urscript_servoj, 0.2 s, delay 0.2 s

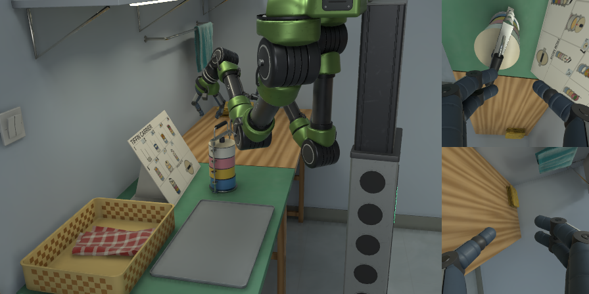R joints 45 -7 137 1 -92 17, 400 -581 299, 54 -81 -23, -3 -30 95, 50, tips 0 -34 145, 12 33 147, -12 33 147. L joints -54 41 86 -30 -92 -121, 508 -292 318, 9 -28 -96, 98 18 4, 45, tips 0 32 145, 12 -31 146, -12 -30 146. Torso joints 666. Base. Camera -179 1285 787, 36 -87 -33, -93 -37 -4
servoj([0.7933, -0.1276, 2.3870, 0.0099, -1.5991, 0.3016]) # right
rq_move(153) # right
set_thumb([0.000, -0.034, 0.145]) # right
set_index([0.012, 0.033, 0.147]) # right
set_middle([-0.012, 0.033, 0.147]) # right
servoj([-0.9388, 0.7214, 1.5049, -0.5290, -1.6077, -2.1127]) # left
rq_move(164) # left
set_thumb([0.000, 0.032, 0.145]) # left
set_index([0.012, -0.031, 0.146]) # left
set_middle([-0.012, -0.030, 0.146]) # left
set_torso([0.666])
set_base([0.000, 0.000, 0.0000])

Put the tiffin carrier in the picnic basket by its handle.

servoj([1.0013, -0.2066, 2.3763, -0.0091, -1.5279, 0.0128]) # right
set_thumb([0.000, -0.035, 0.145]) # right
set_middle([-0.012, 0.033, 0.146]) # right
servoj([-1.0797, 0.7824, 1.3639, -0.6610, -1.5621, -2.3860]) # left
set_index([0.012, -0.031, 0.147]) # left
